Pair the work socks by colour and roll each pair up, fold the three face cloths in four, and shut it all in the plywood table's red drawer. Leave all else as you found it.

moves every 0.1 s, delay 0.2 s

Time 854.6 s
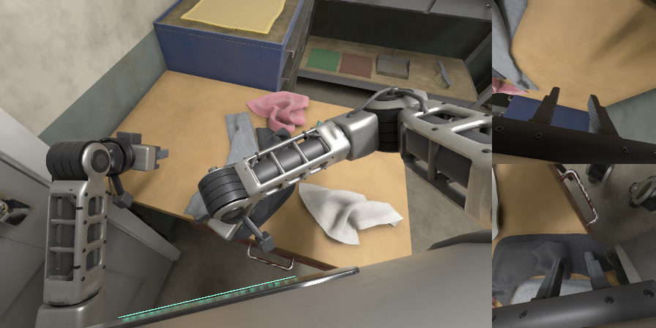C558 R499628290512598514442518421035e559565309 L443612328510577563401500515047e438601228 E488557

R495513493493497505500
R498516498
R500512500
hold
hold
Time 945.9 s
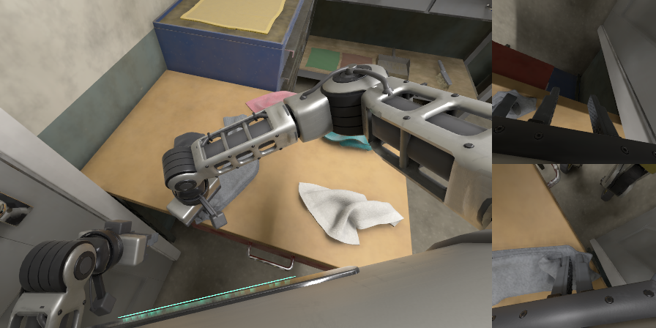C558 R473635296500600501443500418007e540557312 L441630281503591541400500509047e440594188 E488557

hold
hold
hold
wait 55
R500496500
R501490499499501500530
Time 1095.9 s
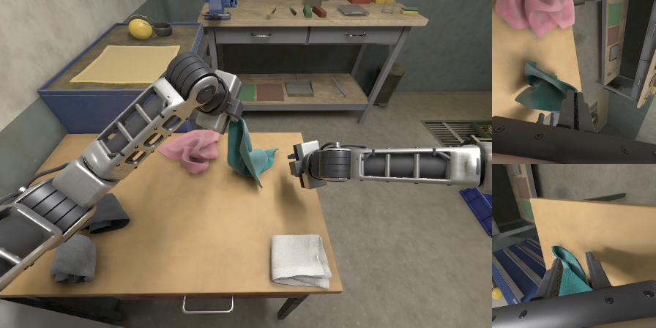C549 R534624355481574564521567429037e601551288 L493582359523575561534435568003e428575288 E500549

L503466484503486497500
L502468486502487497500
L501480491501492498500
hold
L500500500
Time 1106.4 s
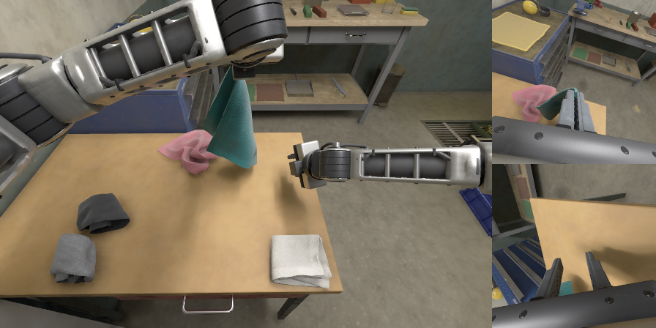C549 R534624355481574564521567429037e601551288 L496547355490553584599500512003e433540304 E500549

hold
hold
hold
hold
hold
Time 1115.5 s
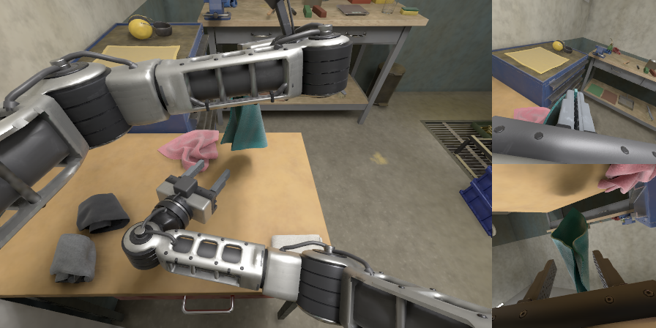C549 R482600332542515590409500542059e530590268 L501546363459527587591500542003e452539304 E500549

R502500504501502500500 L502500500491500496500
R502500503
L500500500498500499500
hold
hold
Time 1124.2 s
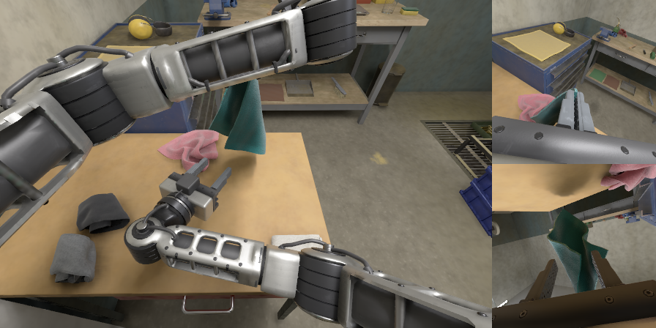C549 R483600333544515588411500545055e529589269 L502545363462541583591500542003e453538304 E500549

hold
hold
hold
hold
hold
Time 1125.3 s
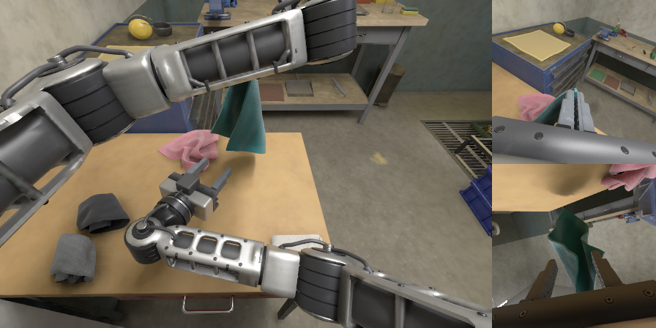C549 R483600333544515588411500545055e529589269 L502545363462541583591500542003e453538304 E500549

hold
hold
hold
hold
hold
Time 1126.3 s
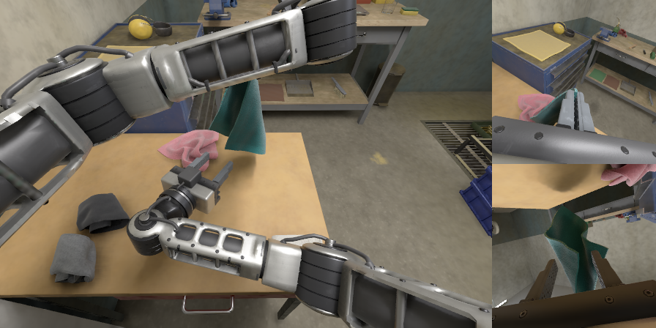C549 R484598337544514588411501545055e530589270 L502545363462541583591500542003e453538304 E500549

R507499515
R508503515
R508503515
R507502515
R507502514
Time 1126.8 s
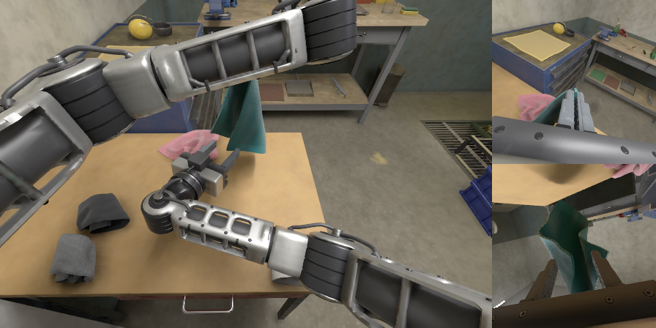C549 R488596345544514588411501545055e532587274 L502545363462541583591500542003e453538304 E500549

R504501509
hold
R500500500 L500500500
hold
hold
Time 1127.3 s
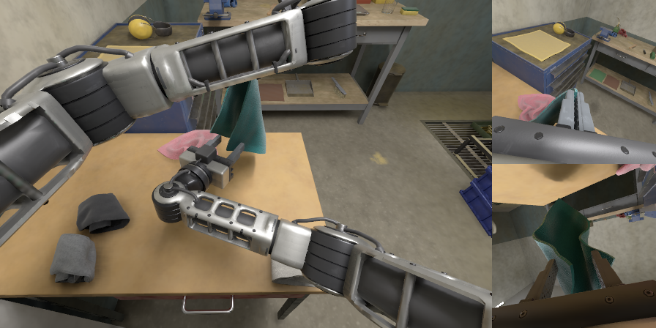C549 R490597350544514588411501545055e533586276 L502545363462541583591500542003e453538304 E500549

hold
hold
hold
hold
hold
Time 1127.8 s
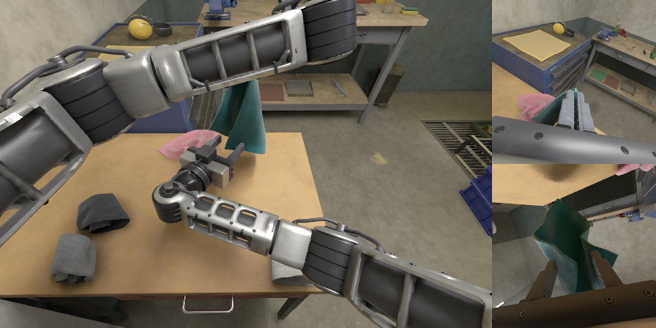C549 R490597350544514588411501545055e533586276 L502546363462541583591500542003e453538304 E500549

R500500500501500500480
R500500500501500500460
hold
R500500499500500500497
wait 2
R500500501500500500494
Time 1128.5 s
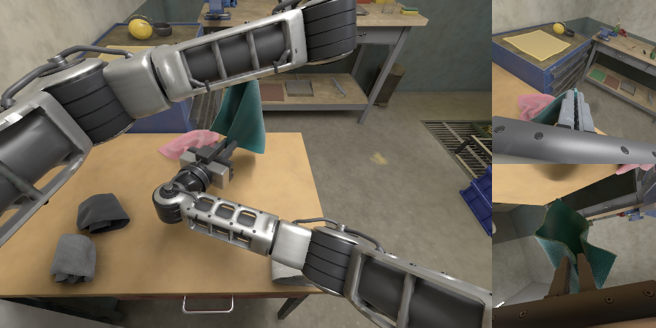C549 R490597350544514589411500545013e533586275 L502546363462541583591500542003e453538304 E500549

R500500501500500500494
R500500500500500500495
hold
hold
hold
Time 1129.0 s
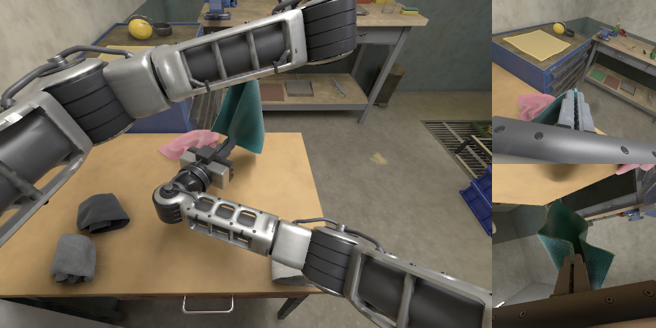C549 R490597350544514589411500545003e533586275 L502546363462541583591500542003e453538304 E500549

hold
hold
R510498501497496496500e519502505 L498500499500498496500
R520496502494492492500 L495500498500496492500
R525495502493491490500 L495500497500496490500
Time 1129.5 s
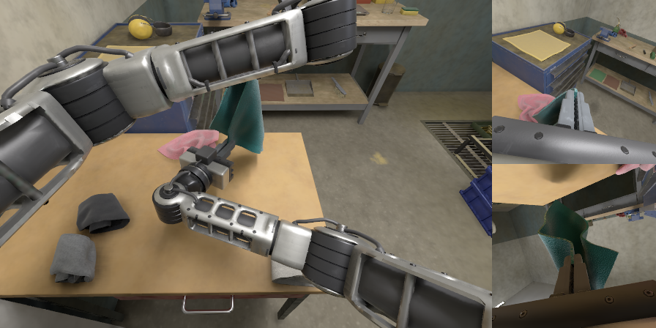C549 R490597350544514589411500545003e533586275 L502546363462541583591500542003e453538304 E500549

R523495501494492489500 L494500497500496490500
R523496501494492489500 L493500497500495490500
R523496502494491489500 L494500497500495490500
R524495502493491489500 L495500497500495489500
R524495502493492489500e536493504 L495500497500495489500
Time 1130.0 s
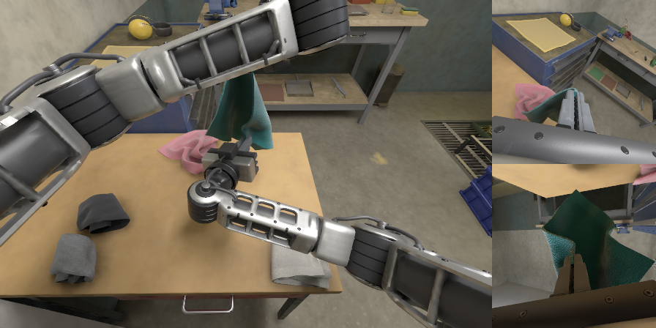C549 R502595351533517593407521529003e553589278 L499546362463547580586485548003e451541304 E500549

R523496502493492489500e535491504 L494500497500496490500
R523496502494491489500 L494501497500496490500
R519494501494491490500 L495503497501495490500
R516492501493492490500 L496505497501495490500
R515491502493492489500 L496506497500496490500e492506499
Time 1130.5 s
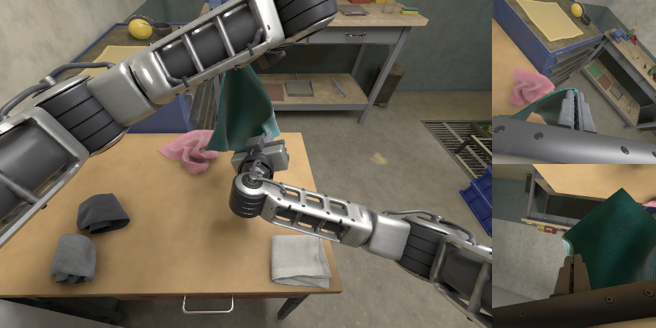C549 R515592352521523595410542510003e572585280 L496546360467554577577468555003e449544304 E500549

R515491502494492489500 L496506497500496490500e492505499
R515491502494491490500 L496507497500496490500
R515491502493491490500 L497507497500496490500
R515492501493492490500 L496506498500496490500
R515492501493492490500 L496507498500495491500
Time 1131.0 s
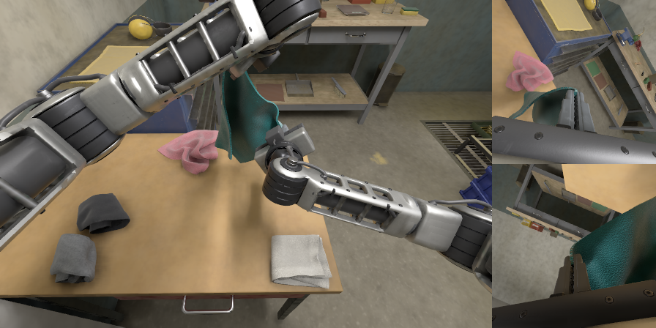C549 R523588353512531594420559490003e586578280 L494549359472560575565454561003e446548303 E500549

R515491501494491490500 L496507497500495490500
R516491501494491490500 L497507496500496490500
R516492501493492489500 L496506497500496490500
R515492502493492489500 L496507497500496490500
R510492502493491490500 L496509498500496490500
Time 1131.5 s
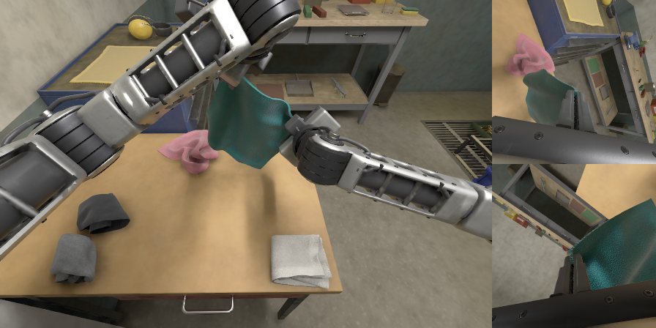C549 R531583353504540591434569472003e597569280 L492552357477564573552444565003e443553302 E500549

R507492501493491490500 L497511498500496490500
R505491501494492490500e508482504 L497511498500495490500
R504491502494492490500e507481505 L498511498500495490500
R505492502493492489500 L498512498500496490500
R505492501493491489500 L497512498500496490500
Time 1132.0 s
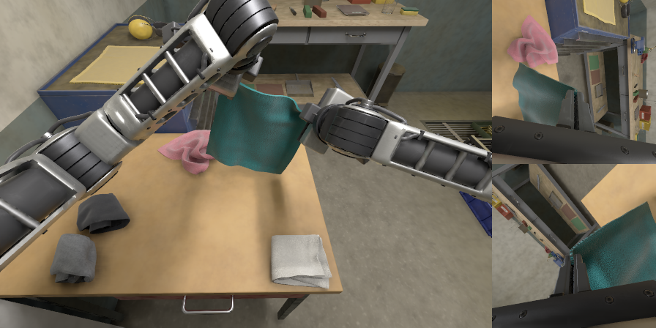C549 R537578354498552585456576453003e604559281 L490558356484568572533435569003e441560299 E500549

R504492500493491490500 L497512498500496490500
R505492501494492490500 L497511498500496490500
R505491501494492489500 L497511498500496491500
R505491501493491489500 L497512498500495491500
R505492501493491490500 L498512498500495490500
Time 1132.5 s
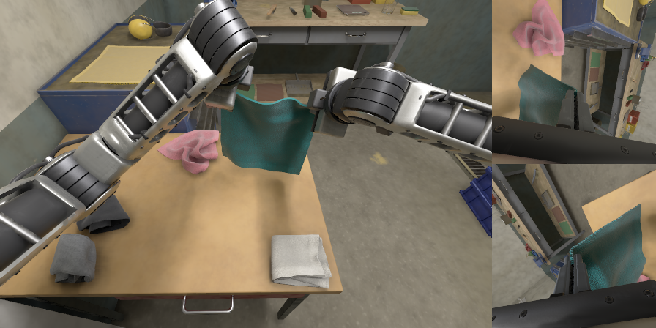C549 R539574355497562578480576438003e606551283 L488564355492570571515431570003e438568295 E500549

R505492501494492491500 L498510499500496490500
R503495501496495494500 L498506499500498494500
hold
R500500500
hold
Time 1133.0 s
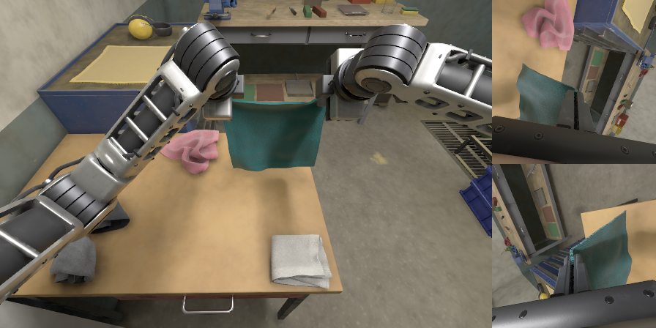C549 R542570355497571570501570429003e606545285 L487569354498571571499429571003e436574291 E500549

hold
hold
hold
hold
hold
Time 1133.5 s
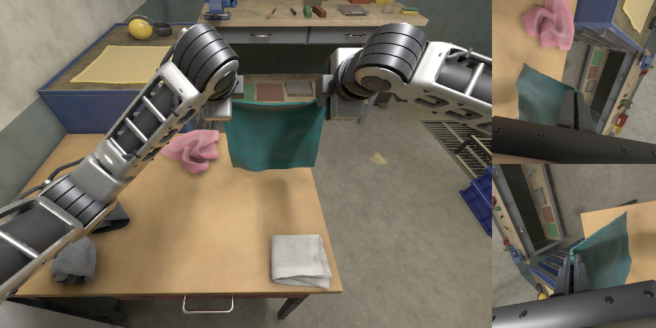C549 R542570355497571570502570429003e606545285 L487569354498571571499429571003e436574291 E500549

hold
hold
hold
hold
hold
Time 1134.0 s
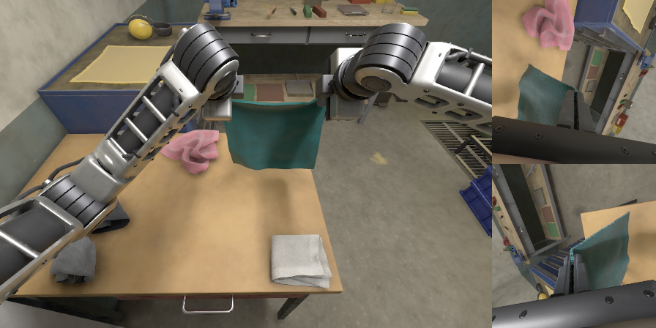C549 R542570355497571570502570429003e606545285 L487569354498571571499429571003e436574291 E500549

hold
hold
hold
hold
hold
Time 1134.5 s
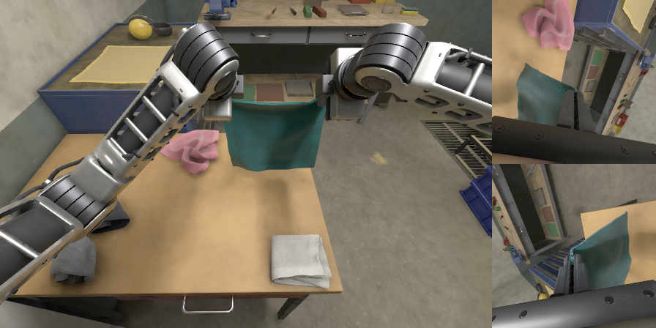C549 R542570355497571570502570429003e606545285 L487569354498571571499429571003e436574291 E500549

hold
hold
hold
hold
hold
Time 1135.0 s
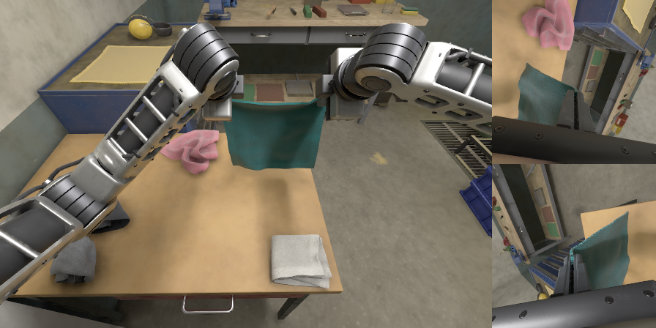C549 R542570355497571570502570429003e606545285 L487569354498571571499429571003e436574291 E500549

hold
hold
hold
hold
hold
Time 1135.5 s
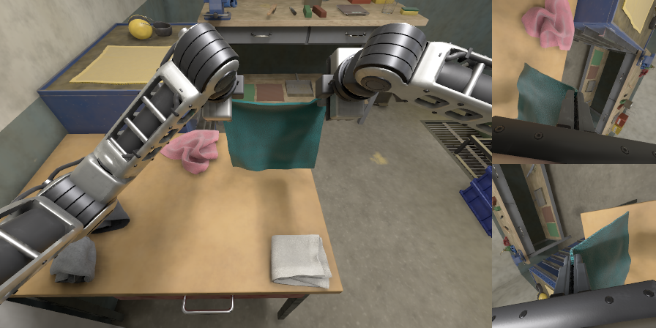C549 R542570355497571570502570429003e606545285 L487569354498571571499429571003e436574291 E500549

hold
R500502500 L500502500
R502511501501500499500 L499512501
R503520502 L498522501
R502521496500500499500 L498523496
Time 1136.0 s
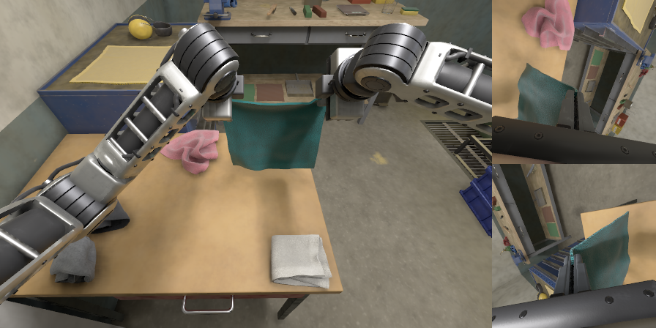C549 R542570355497571570502570429003e606545285 L487570354498571571499429571003e436574291 E500549

R501518489498500500500 L499518490499500499500
R501516485498500500500 L500515486498500499500
R501516485498500500500 L500515485497500500500
R500516486497500499500 L500516485
R500515486497500499500 L500516485497499500500
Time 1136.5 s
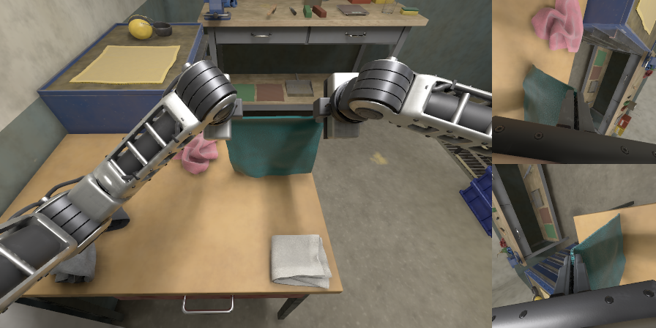C549 R543580352498572570502570428003e608549282 L487580350499572570498430572003e433580286 E500549

R500516483496500500500 L500516484496499500500
R501517481495500500500 L501517482496500500500
R501518481495500500500 L500518481495500500500
R500518481495500500500 L500517481495500500500
R501518481495500499500 L500518481495500500500
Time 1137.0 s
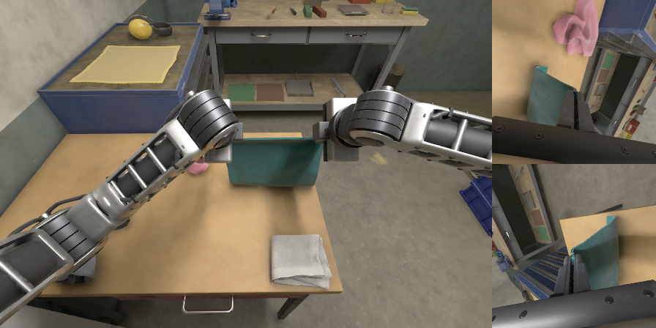C549 R543589343498576565502565424003e610552279 L487589342498576565498435576003e432585280 E500549

R501518481495500499500 L500518481495500500500
R500518481495500500500 L500517481495500500500
R500517481495500500500 L500517481495500500500
R501517481495500500500e503502495 L500518481495500500500
R501518481495500500500e503502495 L500518481495500500500
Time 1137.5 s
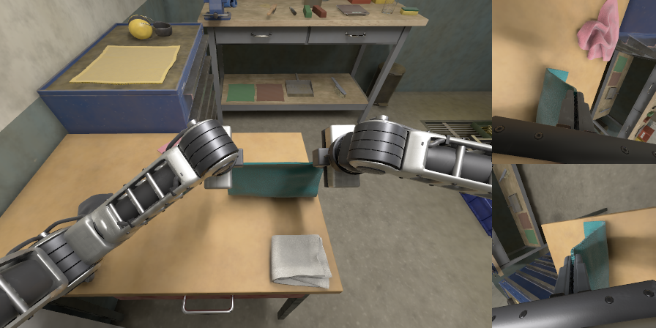C549 R543598333499581558502558419003e611555275 L487598331499581558498442581003e430589275 E500549

R501518481495501500500e502504495 L501518480495500500500
R500518480495500500500 L501517480495500500500
R500518479494500500500 L500517479495500500500
R501517478494500500500 L500518478495500500500
R501517477494500499500 L500518478494500500500
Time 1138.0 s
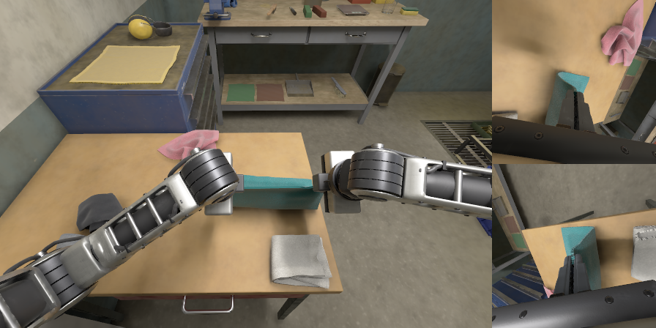C549 R543608322499586551502551414003e613557272 L488608321499586550498450586003e429593268 E500549

R500517479494500499500 L500516479494500500500
R500510487 L500510486
R500504495 L500504495
hold
hold
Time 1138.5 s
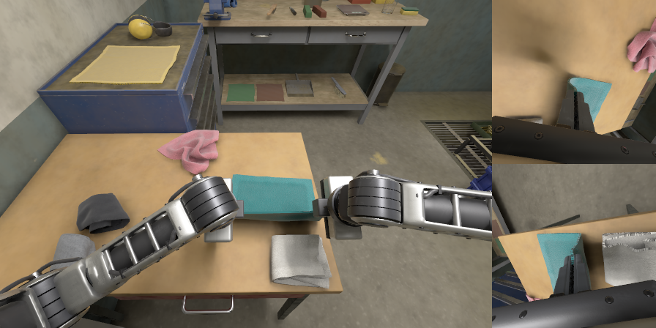C549 R543616312499590543502543410003e613560270 L488616310499590543498457590003e428596261 E500549

hold
hold
R501499506496502501500 L501499509497501500500
R502499512493503501500 L501498517495503500500
R502500514492503500500 L501498520494504500500
R502500513492504500500 L501498519494504500500
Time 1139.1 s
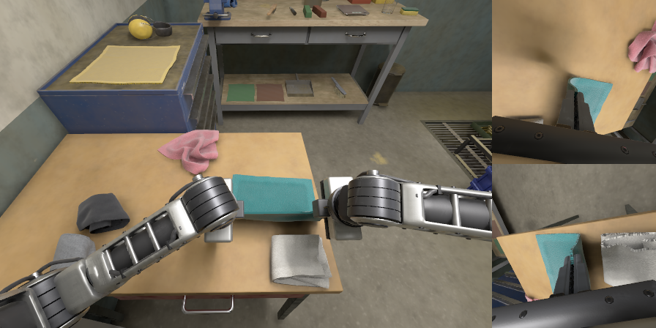C549 R544616313500591541501541409003e613559270 L488616311499591541498459591003e428596263 E500549

R502499513492504500500 L501498519495504501500
R502499513492503500500 L501498519495503501500
R503502515492502500500 L501501519494502500500
R503505516492501501500 L501504519494501500500
R502506517492501501500 L502506519494500500500
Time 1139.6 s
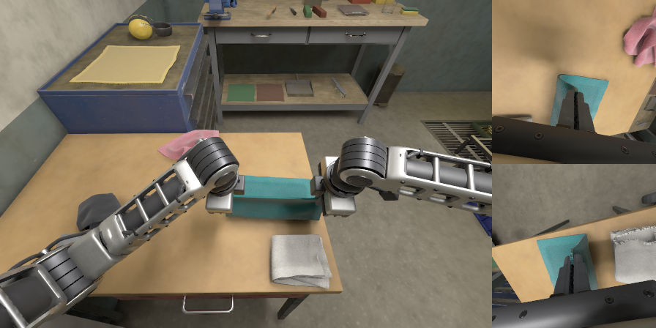C549 R545616320501596527495527404003e610558276 L488615322501595531505469595003e431592271 E500549

R502506516492500500500 L502506519494500501500
R503506516492500500500 L501506520494500501500
R503506516493500500500 L501506519494500501500
R502507516493500500500 L501507517495500500500
R502508514492500500500 L501509516495500500500
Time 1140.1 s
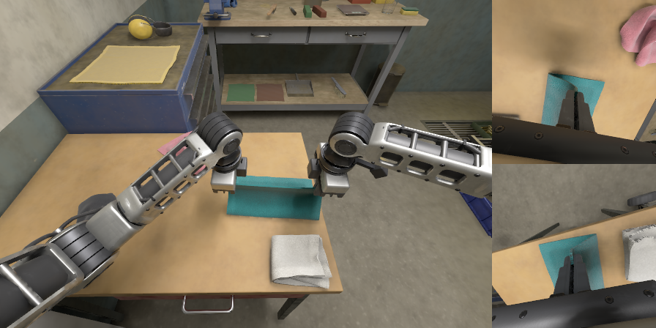C549 R546619329500599512494512401003e604559281 L489618332501598520506480598003e436588278 E500549

R502509513492500500500 L501510516495500500500
R502509513493500501500 L501511516495499501500
R502509513493500501500 L501510515495499501500
R502510514492500500500 L500511515495500501500
R502513514491500500500 L500514516494500500500
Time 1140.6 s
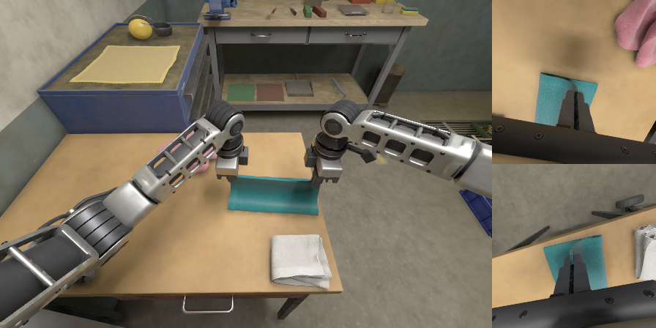C549 R546623336499600498494498400003e597560287 L490623341501600509506490599003e442583284 E500549

R502516513490500500500 L501518516494500500500
R503518513490500500500 L501519515494500501500
R503517512491500500500 L501518514494500501500
R502510508494500500500 L500511509
L499504503
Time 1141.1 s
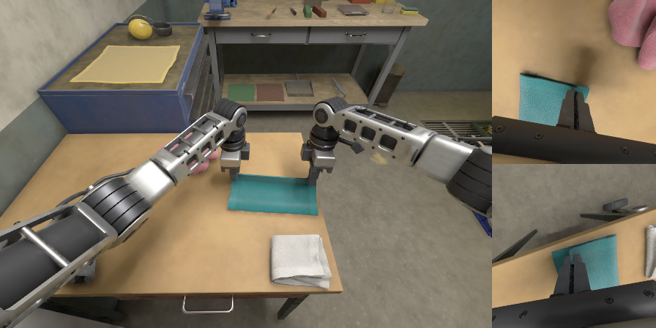C549 R547631344498598481494480402003e584562294 L491631349500600498506502600003e451575290 E500549

hold
L499500500500500501500
hold
hold
R501500501500500499512 L499500501500500500509
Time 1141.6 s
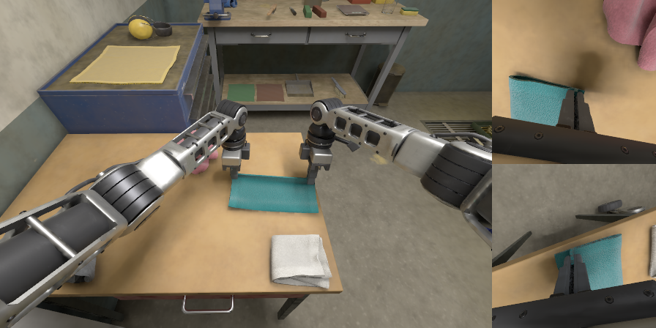C549 R547633346498597476495476403003e578562296 L491634352500600495506505600003e455572292 E500549

R501499503500501499527 L499500502501500500521
R501498504 L500500503
R500498504500500500514 L501499502501500500512
R500498504 L501499502
R500498503 L500500502
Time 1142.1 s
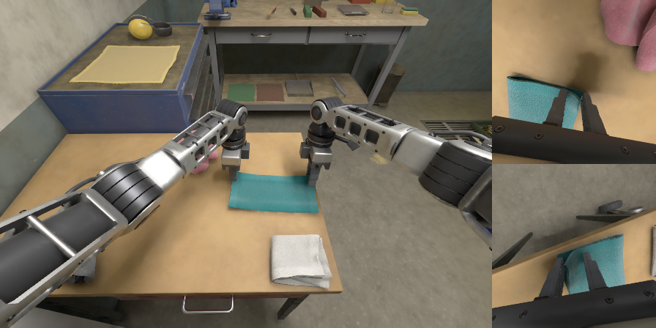C549 R548633347499597476493476403030e577561296 L491634352499600495506505600024e456571292 E500549

R500498502
hold
hold
hold
hold
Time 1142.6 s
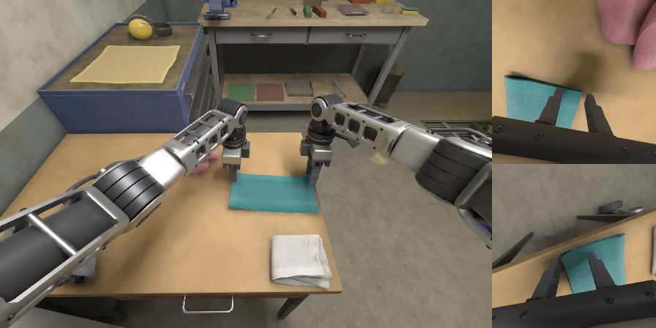C549 R548632348499597476494476403044e576561297 L491634353499600496506504600036e456570293 E500549

hold
L500500499
hold
L499500499501500500500
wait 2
R498490501502503500503 L499489502502500499503
R495479502504507500504 L498478503504500499504
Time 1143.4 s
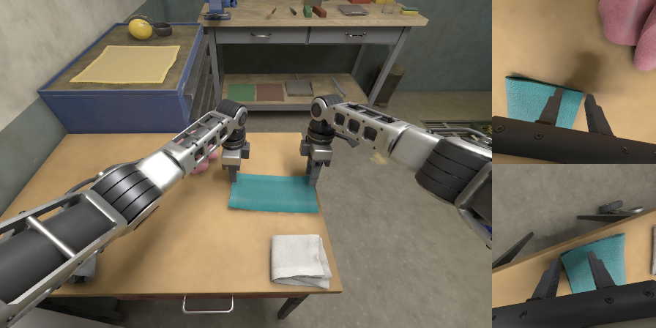C549 R548632348499597476494476403044e576561297 L491634353499600497506503600036e455572292 E500549

R494473502505508500500e518489498 L497474502505500499500
R495476501505507500500 L497477501505500500500
R498485501503505500500 L498486501503500500500
hold
hold
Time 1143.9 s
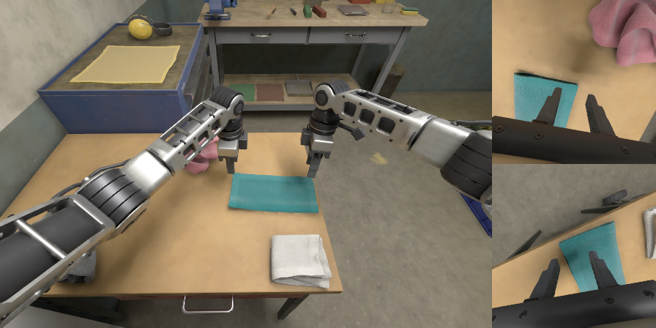C549 R546621349497599483483483403048e583557296 L489623354500600504506495600040e449574292 E500549

hold
hold
hold
R492501498501506499500 L493497501503500500500
R484501495502513499500 L485494501505500500500
R480501494503515500500 L481493500506500499500
